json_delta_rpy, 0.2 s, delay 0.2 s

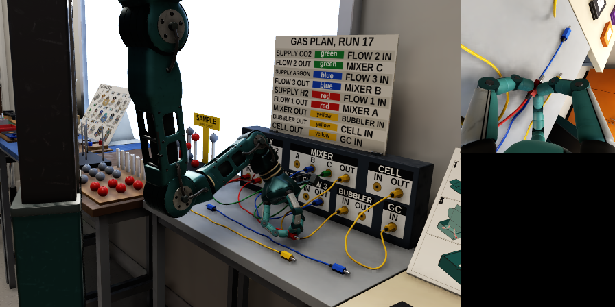R 413 21 31, 6 -62 -78, -83 -46 30, 9, tips 0 -17 137, 6 3 133, -14 8 138. Base. Camera -50 -882 456, 31 93 -22, 95 -31 3

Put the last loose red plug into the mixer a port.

{"arm": {"position": {"x": -14.2, "y": 5.3, "z": 0.1}, "rotation": {"roll": -0.1, "pitch": -0.3, "yaw": 2.3}, "grip": 0.00}}
